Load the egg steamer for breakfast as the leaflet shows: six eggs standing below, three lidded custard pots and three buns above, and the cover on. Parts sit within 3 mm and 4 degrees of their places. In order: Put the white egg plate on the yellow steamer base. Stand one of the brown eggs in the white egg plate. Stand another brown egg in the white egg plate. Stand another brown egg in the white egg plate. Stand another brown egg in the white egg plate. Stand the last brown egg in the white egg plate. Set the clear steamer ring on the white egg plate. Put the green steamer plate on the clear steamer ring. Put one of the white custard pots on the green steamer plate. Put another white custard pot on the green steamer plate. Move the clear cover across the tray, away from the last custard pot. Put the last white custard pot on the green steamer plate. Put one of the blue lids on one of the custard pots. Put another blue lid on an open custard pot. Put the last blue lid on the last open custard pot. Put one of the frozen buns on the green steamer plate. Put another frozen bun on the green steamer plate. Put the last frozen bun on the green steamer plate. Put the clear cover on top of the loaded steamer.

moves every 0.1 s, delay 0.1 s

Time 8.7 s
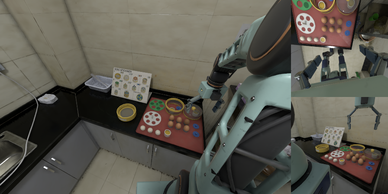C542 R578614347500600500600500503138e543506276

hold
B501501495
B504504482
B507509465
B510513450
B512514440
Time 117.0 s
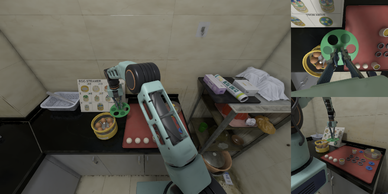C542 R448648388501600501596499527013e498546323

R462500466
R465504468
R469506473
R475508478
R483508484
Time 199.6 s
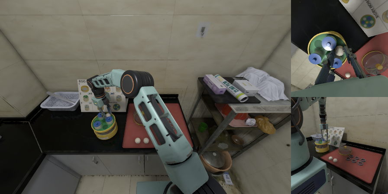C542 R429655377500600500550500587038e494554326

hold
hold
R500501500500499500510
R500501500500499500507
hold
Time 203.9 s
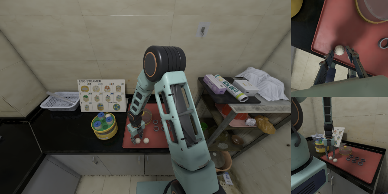C542 R486683342500600500575500566050e514532318

hold
hold
R500500500500500500460
R500500500500500500460
R500500500500500500460
R500500500500500500460
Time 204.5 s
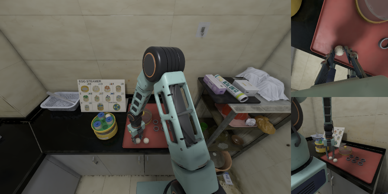C542 R486683343500600500575500566039e513533319

hold
hold
R500497500
R500492500
R498482500500501500500e511489492
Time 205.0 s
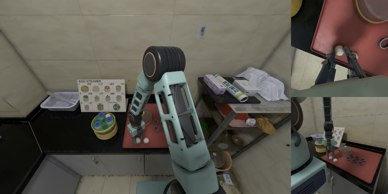C542 R486682343500600500575500566038e514532318

R496471501
R488463503500502500500
R477459507500506500500
R468460510499509500500
R463463512499510500500
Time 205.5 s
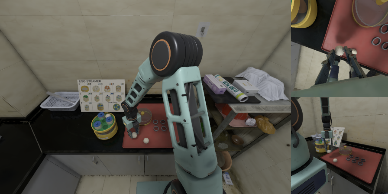C541 R479664345500600501579500561038e518524310

R460466512500511500500
R457468513500512500500
R457471513500511500500
R456474514500511500500
R454476514500512501500
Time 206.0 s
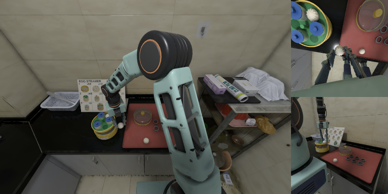C542 R454645352500600500591500541038e509524307

R452479515500512501500
R451483515501511500500
R450487515501511500500
R450493516501512501500
R452501516501512501500
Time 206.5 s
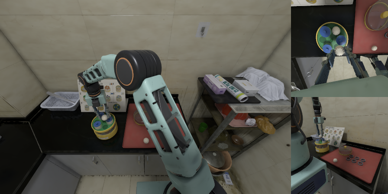C542 R427636360500600499598500520038e493536311

R458507514501511501500
R466512510501511501500
R477513507501509501500
R487510505501506501500
R494506503
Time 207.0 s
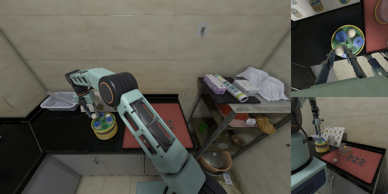C542 R412641365500600500600500503038e481550314

R498503501500501500500
R499501500500501500500
hold
hold
hold
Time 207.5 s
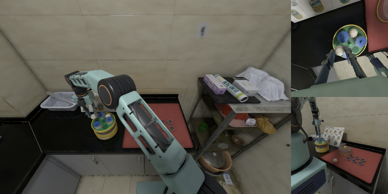C542 R411642365500600500600500500038e479552314

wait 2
R500505501
R501512501
R501521501
R500525501
R500522501
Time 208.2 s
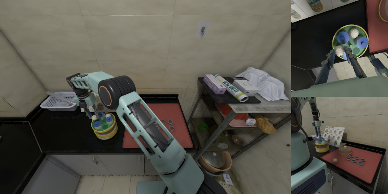C542 R411649366500600500600500500038e478555315

R500515500
R500510500
R500508500
R500504500
hold
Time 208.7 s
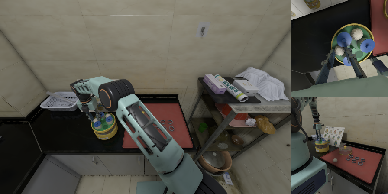C542 R411656366500600500600500500038e478558316

hold
R500501500500500500510
R500501500500500500507
hold
hold
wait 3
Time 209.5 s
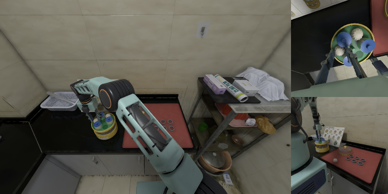C542 R411656366500600500600500500045e478558316

hold
R500496500
R500491500
R500484500
R500476500
R503472499
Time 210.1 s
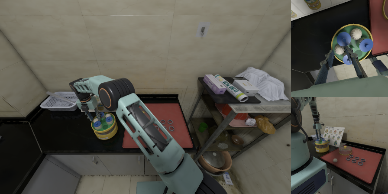C542 R411652366500600500600500500045e478556315

R509472497500499500500
R522478494500496500505e521472498
R537486491500492500500
R548495488499488500500
R550500487499486499500
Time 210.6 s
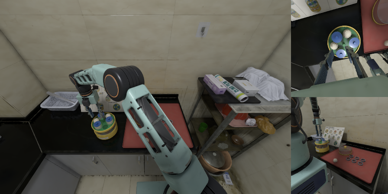C542 R423640363499600501600501509050e492538312

R551505487499485499500
R550508486499485500500
R551511487499485500500
R551513487500485499500
R549515487500485499500
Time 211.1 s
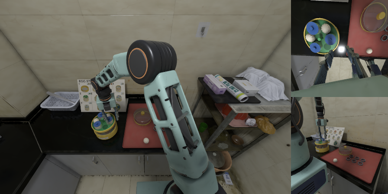C542 R451644356499600500593501537050e509524308

R550517487499485499500
R548519488499485499500
R546521489499485499500
R545524489500485499500
R544526489500485500500
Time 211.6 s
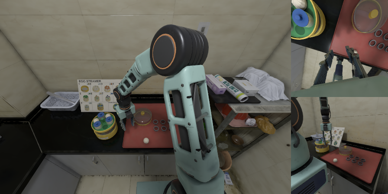C542 R475653350500600500580500560050e519521306

R541528489500485500500
R539530490499485499500
R533530492500485499500
R525526494500486500500
R518520495500489500500
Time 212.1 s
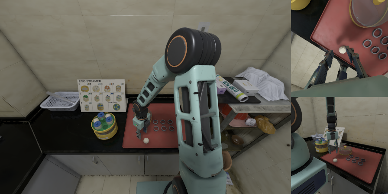C542 R496669344500600500559500580050e527523311

R510512497500493499500
R504506498500496499500
R502503499
hold
R500500500500500500500
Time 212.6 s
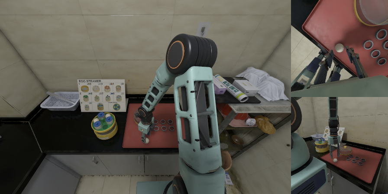C542 R502675343500600500549500587050e528526315

hold
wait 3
R500505500
R500510500
R500514500
R500516500
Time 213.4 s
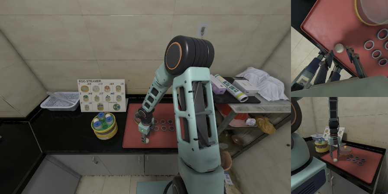C542 R502678343500600500549500587050e527528317

R500514500
R500509500
R500504500
hold
hold
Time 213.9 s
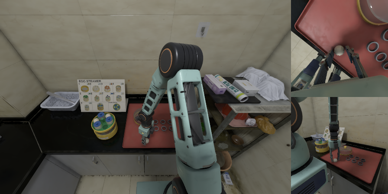C542 R502683343500600500549500587050e524531320

hold
R500500500500500500460
R500500500500500500460
R500500500500500500460
R500500500500500500460
hold
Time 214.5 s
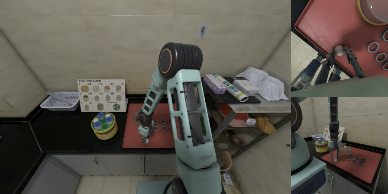C542 R502683343500600500549500587039e524531320

hold
R500497500
R500491500
R497482500500499500500
R493471501500498500500e514484484
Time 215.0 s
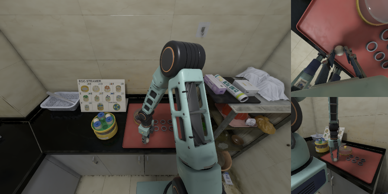C542 R502681343500600500549500587038e525530319

R483464503500495500500e513483482
R471463505500489500500
R462464507499485500500
R458467508499483500500
R456469508499481500500
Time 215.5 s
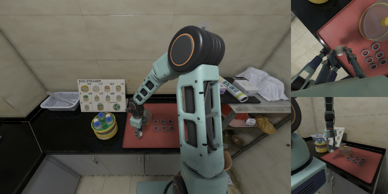C542 R486660346500600500529500596038e528522310

R454472508500481500500
R452474508500481501500
R451476508500481501500
R452479509500482500500
R451481509500482500500
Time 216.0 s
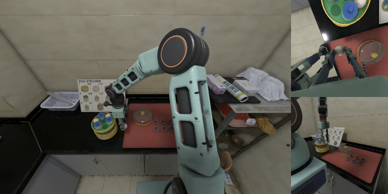C542 R460645350501600500493500600038e521525313

R450485509500481501500
R449490509500481501500
R454496508500482501500
R462501507501482501500
R473504505501485501500
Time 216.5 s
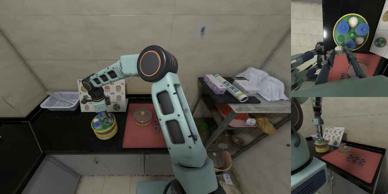C542 R437641354501600499462501592038e510534319

R484505503501490500500
R492504501500494501500
R497501501500497501500
R500500501
hold
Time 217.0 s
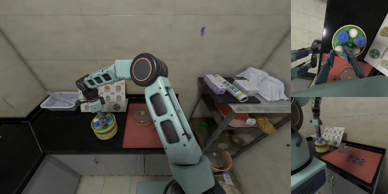C542 R430642355500600500449500586038e504540322

hold
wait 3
R499506499
R499513498
R499520499
R500524500
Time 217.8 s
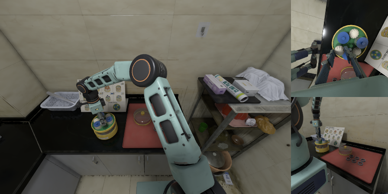C542 R430647355500600500449500586038e503542323

R500522500e498511507
R500515499
R500510500
R500507500
R500504500
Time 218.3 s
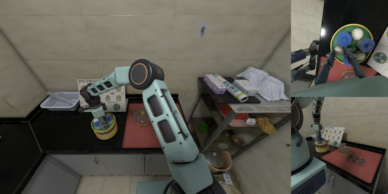C542 R430656355500600500449500586038e502546325

R500501500
hold
hold
R500500500500500500510
R500500500500500500507
hold
